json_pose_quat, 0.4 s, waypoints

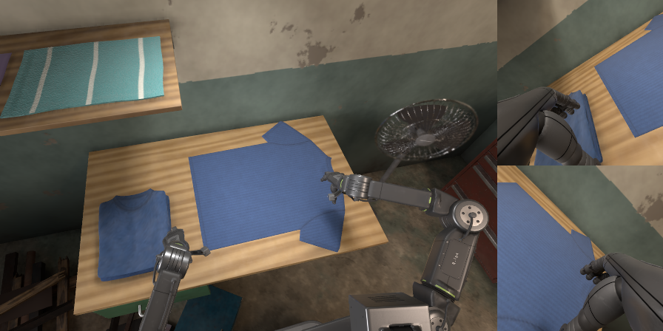R 544 -162 249, 0 0 -100, 100 0 0, 81, tips 13 -10 103, 18 89 104, 3 90 105, -11 90 102, -24 88 86. L 451 380 285, 4 -11 -99, -99 -17 -2, 81, tips 13 10 103, 18 -89 104, 3 -90 105, -11 -90 102, -24 -88 86. Base. Camera 82 292 1202, 55 -17 -82, -26 -97 2
{"right": {"position": [0.544, -0.162, 0.249], "rotation": [0.000, -0.707, -0.707, 0.001], "gripper": 0.081, "thumb": [0.013, -0.010, 0.103], "index": [0.018, 0.089, 0.104], "middle": [0.003, 0.090, 0.105], "ring": [-0.011, 0.090, 0.102], "little": [-0.024, 0.088, 0.086]}, "left": {"position": [0.451, 0.380, 0.285], "rotation": [0.029, 0.762, -0.645, 0.050], "gripper": 0.081, "thumb": [0.013, 0.010, 0.103], "index": [0.018, -0.089, 0.104], "middle": [0.003, -0.090, 0.105], "ring": [-0.011, -0.090, 0.102], "little": [-0.024, -0.088, 0.086]}, "base": [0.000, 0.000, 0.000]}

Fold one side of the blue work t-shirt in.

{"left": {"position": [0.468, 0.406, 0.210], "rotation": [0.074, 0.784, -0.609, 0.092]}}
